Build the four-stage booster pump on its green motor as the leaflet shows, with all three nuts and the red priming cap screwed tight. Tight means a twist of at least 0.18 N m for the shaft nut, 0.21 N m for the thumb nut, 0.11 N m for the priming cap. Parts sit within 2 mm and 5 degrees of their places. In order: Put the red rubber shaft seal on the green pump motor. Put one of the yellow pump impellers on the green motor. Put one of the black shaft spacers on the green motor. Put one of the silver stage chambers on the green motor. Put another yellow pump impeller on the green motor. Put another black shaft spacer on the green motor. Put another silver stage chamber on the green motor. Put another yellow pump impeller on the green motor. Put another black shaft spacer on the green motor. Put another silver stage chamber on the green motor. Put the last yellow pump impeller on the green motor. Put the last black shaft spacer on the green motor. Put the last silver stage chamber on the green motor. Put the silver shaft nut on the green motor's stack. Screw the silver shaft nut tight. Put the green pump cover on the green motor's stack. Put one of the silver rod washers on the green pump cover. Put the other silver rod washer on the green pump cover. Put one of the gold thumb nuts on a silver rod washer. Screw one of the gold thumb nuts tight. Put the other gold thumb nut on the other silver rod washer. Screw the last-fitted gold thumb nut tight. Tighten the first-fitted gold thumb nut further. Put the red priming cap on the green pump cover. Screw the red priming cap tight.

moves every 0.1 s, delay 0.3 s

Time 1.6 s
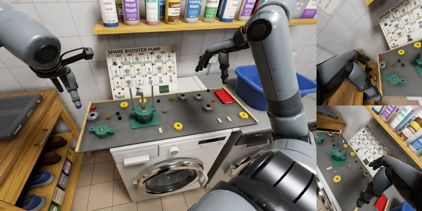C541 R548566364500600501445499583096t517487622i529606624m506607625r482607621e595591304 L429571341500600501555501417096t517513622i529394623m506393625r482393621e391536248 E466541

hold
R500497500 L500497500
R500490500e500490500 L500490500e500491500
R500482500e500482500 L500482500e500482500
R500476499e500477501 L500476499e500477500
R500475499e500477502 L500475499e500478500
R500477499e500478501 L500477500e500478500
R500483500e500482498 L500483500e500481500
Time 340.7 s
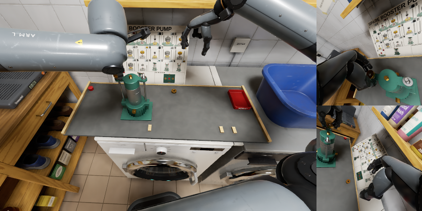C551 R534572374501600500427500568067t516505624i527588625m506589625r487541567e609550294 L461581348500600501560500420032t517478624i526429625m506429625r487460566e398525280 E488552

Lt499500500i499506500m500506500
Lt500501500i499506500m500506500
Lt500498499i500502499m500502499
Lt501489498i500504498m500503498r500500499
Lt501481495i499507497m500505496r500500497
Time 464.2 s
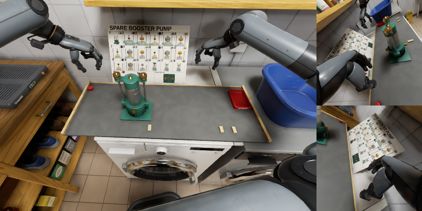C551 R556599389501600500427500568067t516505624i527588625m506589625r487541567e610560292 L427592370500600499412499453038t517481623i526426625m506426624r487460567e388544275 E488552

L485520510501483500500
L485520510501483500500
L485522510501482500500
L485523510500482501500e501501501
L485524510500483501500e502503503
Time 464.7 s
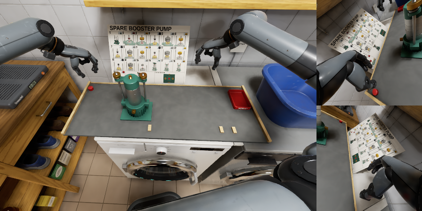C551 R556600389501600500427500568067t516505624i527588625m506589625r487541567e610560292 L419602376501600499432500427038t517481623i526426625m506426624r487460567e386546273 E488552

L485526511501483500500e502506503
L484530510501483500500e503508505
L486529508501485501500e504507507
L491526506500488501500
L495517503501493500500
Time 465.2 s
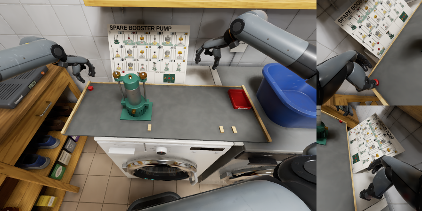C551 R556599389501600500427500568067t516505624i527588625m506589625r487541567e610559292 L410614382501600499460500409038t517481623i526426625m506426624r487460567e386548274 E488552

L499509501501497500500
hold
hold
hold
L500505499
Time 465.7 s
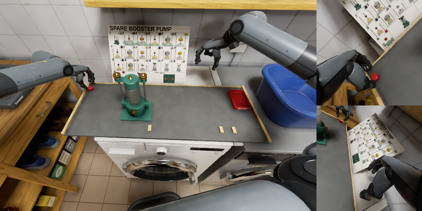C551 R556600389501600500427500568067t516505624i527588625m506589625r487541567e610560292 L406626385501600500477500403038t517481623i526426625m506426624r487460567e388552276 E488552

L500511499500500501500
L500513500
L500511500
L500510500500500499500
L500507500
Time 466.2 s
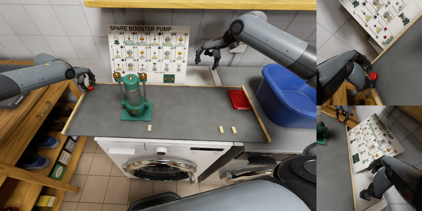C551 R556600389501600500427500568067t516505624i527588625m506589625r487541567e610560293 L406629385500600500477500403038t517481623i526426625m506426624r487460567e388553276 E488552

L500503500
hold
hold
hold
Lt500496501i499505500m500504501
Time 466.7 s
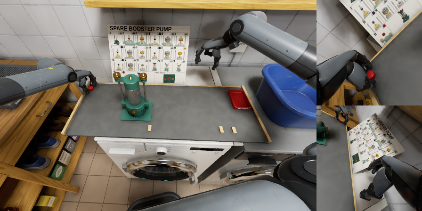C551 R556600389501600500427500568067t516505624i527588625m506589625r487541567e610560292 L406633385500600500477500403038t517481623i526426625m506426624r487460567e389556277 E488552

hold
Lt500495500i499506500m500505500
Lt500494500i499506500m500506500
Lt500494500i499506500m500506500
Lt500495500i499506500m500505500
Li499506500m500506500
Lt500500499i500501499m500506499
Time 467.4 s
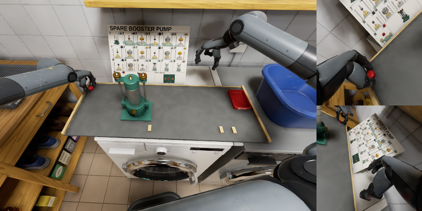C551 R556600389501600500427500568067t516505624i527588625m506589625r487541567e610560293 L406633385500600500477500403024t517474624i525434625m506433625r487460567e389556277 E488552

Lt501494499i500504499m500502499
Lt501487497i500505498m500502498r500500498
Lt501484496i499506498m500503498r500500497
L500499500t501486496
Li499508498m500505498r500500497
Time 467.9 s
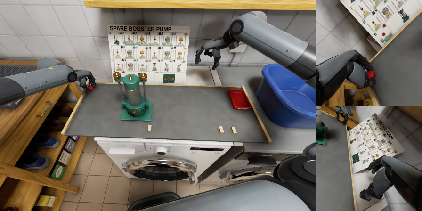C551 R556600389501600500427500568067t516505624i527588625m506589625r487541567e610560292 L406633385500600500477500403019t517473624i525437625m506437625r487460567e389556277 E488552

L500498500t502488497r500500497
L500494499m500506498
L501486499500499500500r500500497
L506477497500497500500
L512470494499494499500
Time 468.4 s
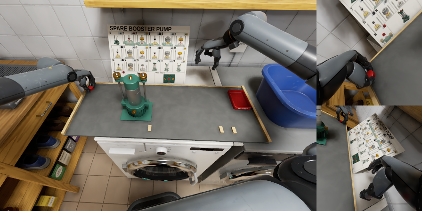C551 R556600389501600500427500568067t516505624i527588625m506589625r487541567e610560292 L406633385500600500477500403018t516471623i525436625m506436625r487460562e389556277 E488552

L518466490499491499500t502487497r500499497e493478489
L523463487500489500500t502485496i499509497e494476490
L527463485500488500500t502484495i499510497m500507497e495477489
L529463484499487500500t502483495r500499499
L530464483499485500500
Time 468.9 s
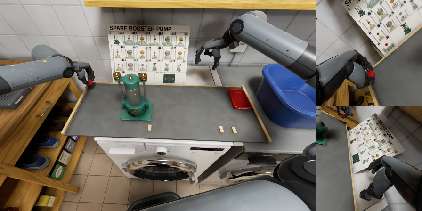C551 R556599389501600500427500568067t516505624i527588625m506589625r487541567e610559292 L412617381501600500488500401018t516471624i525437625m506437625r487459558e386548273 E488552

L531464483500484500500r500499499
L532464483500484500500
L532465483499484500500
L533467483499484500500
L534468482499484500500e514481510
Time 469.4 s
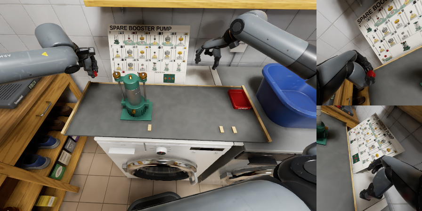C551 R556599389501600500427500568067t516505624i527588625m506589625r487541567e610560293 L428597372501600501515501401017t516471623i525437625m506437624r486458557e385538269 E488552

L535468482499484500500
L536469481499484501500
L538472480499484501500
L539474480498485500500
L540478479498486500500e528482516
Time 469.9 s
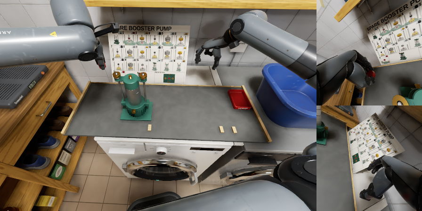C551 R556599389501600500427500568067t516505624i527588625m506589625r487541567e610559293 L446579363501600502544501410017t516471623i525437625m506437624r486457556e390528273 E488552

L541484478499487501500e530483516
L537496479499489501500e528490516
L529511484499491500500e522498514
L518520491499493500500
L507521496499496500500
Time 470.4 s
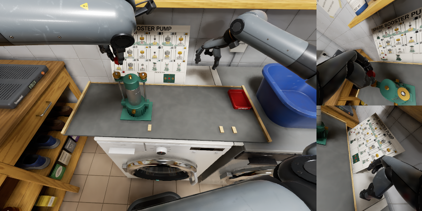C551 R556599389501600500427500568067t516505624i527588625m506589625r487541567e610560293 L467568351500600501566501425017t516471623i525437625m506437624r486457556e404520281 E488552

L501515499t503488497i499508498m500504499
L500507499
hold
hold
hold
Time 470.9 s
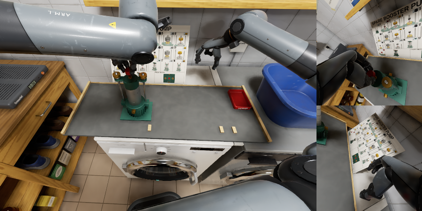C551 R556599389501600500427500568067t516505624i527588625m506589625r487541567e610559292 L473576348500600500573500431018t517471624i525437625m506437624r486457556e411521286 E488552

L501502500500499500500
L501504499
hold
L500502499
L500503499
